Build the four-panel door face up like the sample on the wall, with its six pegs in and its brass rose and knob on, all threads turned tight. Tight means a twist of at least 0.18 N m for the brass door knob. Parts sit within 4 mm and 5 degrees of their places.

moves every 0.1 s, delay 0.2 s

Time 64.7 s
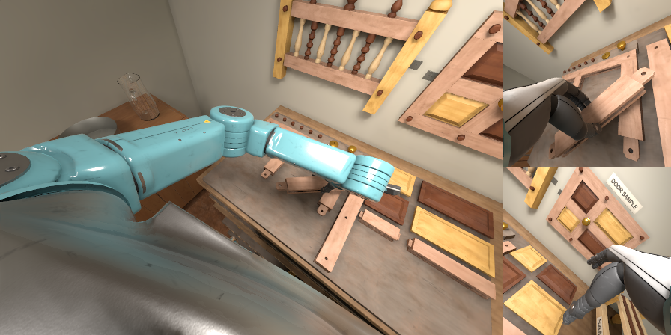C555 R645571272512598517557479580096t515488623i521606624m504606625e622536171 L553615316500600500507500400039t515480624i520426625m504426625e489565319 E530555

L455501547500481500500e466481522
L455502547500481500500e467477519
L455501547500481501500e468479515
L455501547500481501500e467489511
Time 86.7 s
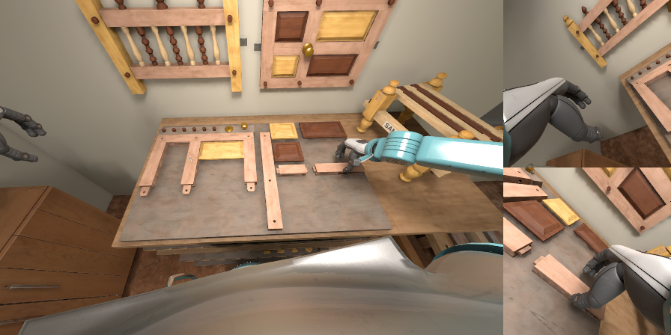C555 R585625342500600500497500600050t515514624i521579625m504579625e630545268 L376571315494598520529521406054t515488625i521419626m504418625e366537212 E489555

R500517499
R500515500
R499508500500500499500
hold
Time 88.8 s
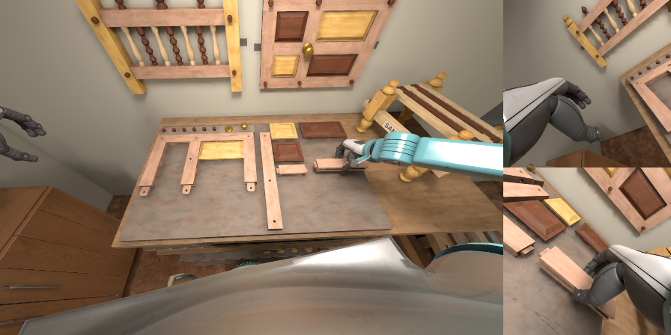C555 R580621341500600501497499600034t515523624i521571625m505572625e630545269 L376571315494598520529521406054t515488625i521419626m504418625e366537212 E489555

R437499487e477523538
R437500487e471526540
R437499488e464530540
R437500487e457531539
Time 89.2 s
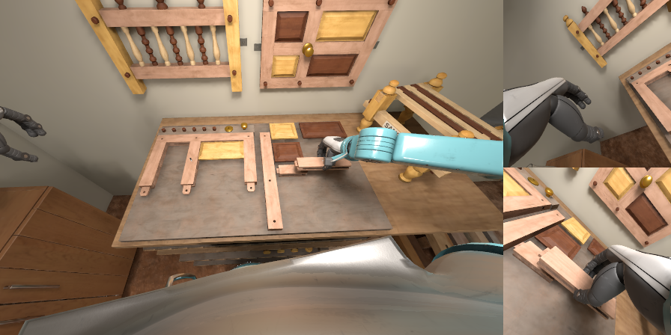C555 R556618335501600500497500600034t515523624i521571625m505572625e621554284 L376571315494598520529521406054t515488625i521419626m504418625e366536212 E489555

R437500487e450528538
R437500487e445525535
R436500487e440523530
R436500487e437521524
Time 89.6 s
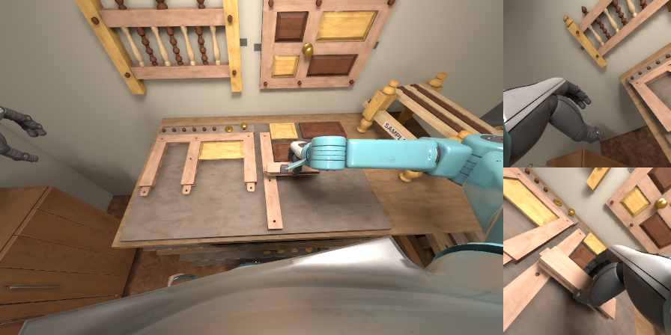C555 R533618331501600500497500600034t515523624i521571625m505572625e606564296 L376571315494598520529521406054t515488625i521419626m504418625e366537212 E489555

R436499487500499501500e435517518
R436499487e435513513
R437499487e434510507
R438501486e436507501
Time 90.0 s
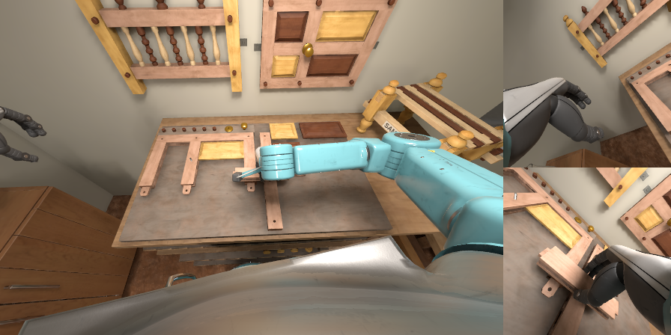C555 R506618325500600500497500600034t515523624i521571625m505572625e580573307 L376571315494598520529521406054t515488625i521419626m504418625e366537212 E489555

R443506487e441505495
R452511489e453505491
R470516493e472506491
R486517497
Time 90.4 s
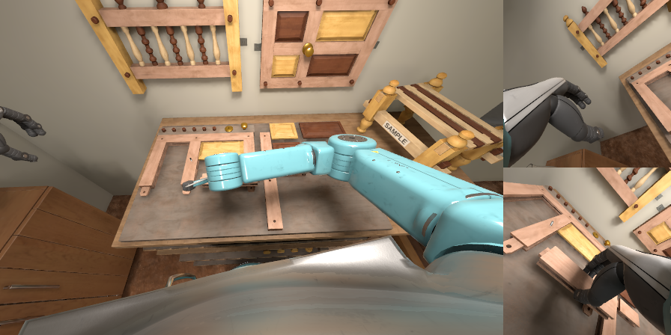C555 R477619320501600500496500600034t515523624i521571625m505572625e548577307 L376571315494598520529521407054t515488625i521419626m504418625e366536212 E489555

R497511500
hold
hold
hold
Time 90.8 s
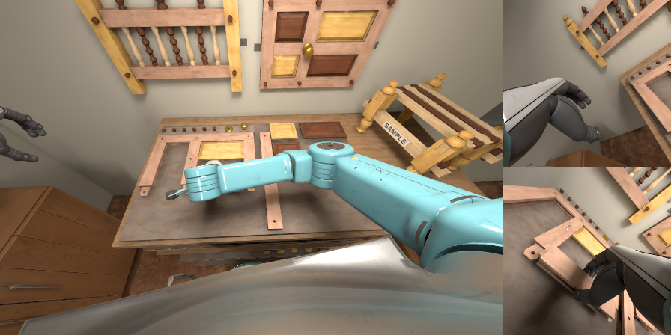C555 R471625318500600500496500600034t515523624i521571625m505572625e545578305 L376571315494598520529521406054t515488625i521419626m504418625e366537212 E489555

R500508499500499500500
R500515497500499499500
R500517498
R499515499
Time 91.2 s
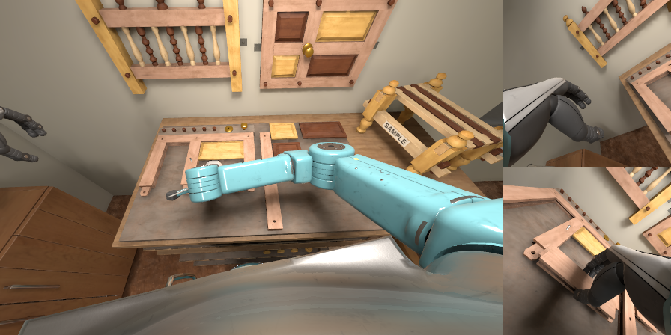C555 R471626318500600500496500600034t515523624i521571625m505572625e545579305 L376571315494598520529521406054t515488625i521419626m504418625e366537212 E489555

R500509500
R500503500
R500500505
R500500510
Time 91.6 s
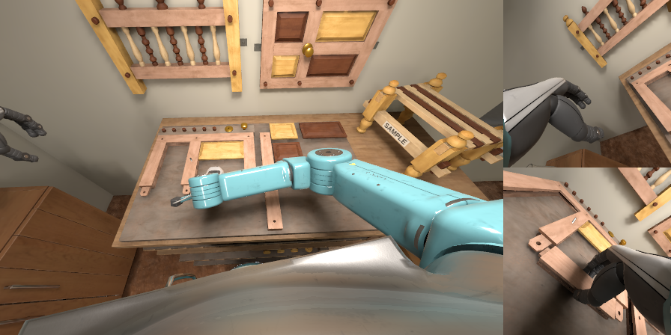C555 R471632318501600500495500600034t515523624i521571625m505572625e545582303 L376571315494598520529521406054t515488625i521419626m504418625e366537212 E489555

R500500513
R499500512
R500500508
hold
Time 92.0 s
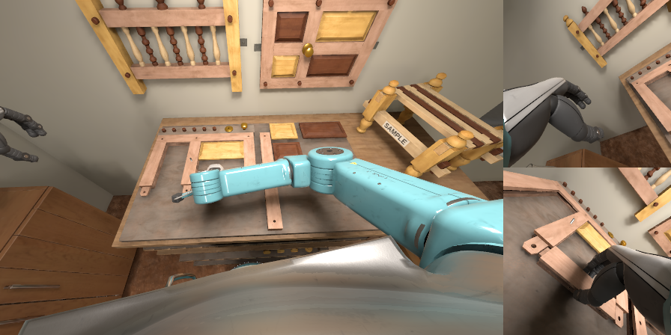C555 R471632321501600500495500600034t515523624i521571625m505572625e545581304 L376571315494598520529521406054t515488625i521419626m504418625e366537212 E489555

hold
hold
R499500510
R499500522e500492506
